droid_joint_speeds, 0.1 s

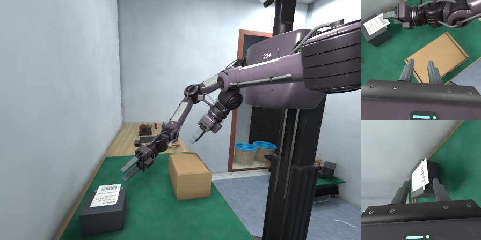R joints 63 19 -120 55 25 -3 -23, 685 -7 115, 71 61 -36, -1 -50 -87, 52. L joints 75 39 -92 129 -60 -45 124, 415 12 250, 50 -33 -80, -63 -77 -8, 30. Torso joints 861. Base. Camera 612 606 442, -22 -96 -18, -98 22 3

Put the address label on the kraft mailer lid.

[-0.15, -0.34, 0.08, -0.60, -0.06, 0.21, 0.09, 0.53, 0.00, -0.01, 0.00, 0.00, -0.01, -0.01, 0.01, 0.73, 0.000, 0.000, 0.000, 0.00]
